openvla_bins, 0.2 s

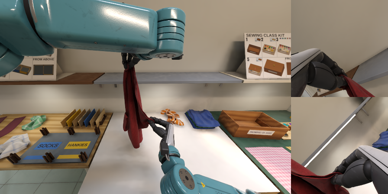R 26 103 420, -67 -34 66, 74 -31 60, 0, tips 16 41 125, 21 52 126, 4 48 125. L -68 -125 382, -38 44 82, 44 86 -25, 0, tips 18 -44 125, 22 -53 126, 4 -44 124. Base. Head 0 28. Camera 1367, 0 -89 -46

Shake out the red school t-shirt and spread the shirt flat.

130 127 127 129 126 127 0 128 128 128 128 128 128 128 128 128 128 128 127 127 130 129 0 128 128 128 128 128 128 128 128 128 128 128 128 128 128
